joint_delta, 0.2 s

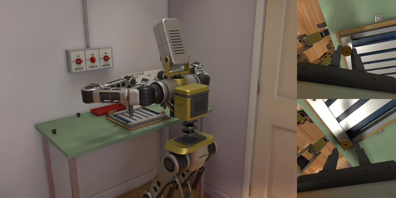R joints 99 47 -95 133 -85 87 -162, 309 -140 100, 0 0 -100, 92 -39 0, 44. L joints 89 43 -84 130 93 -94 150, 315 126 104, 0 0 -100, 89 -45 0, 25. Torso joints 387. Base. Camera -1016 1067 652, 75 -61 -27, -64 -77 -3

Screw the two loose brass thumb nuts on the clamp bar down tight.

R470497479504456481508500 L472503478502458518497475
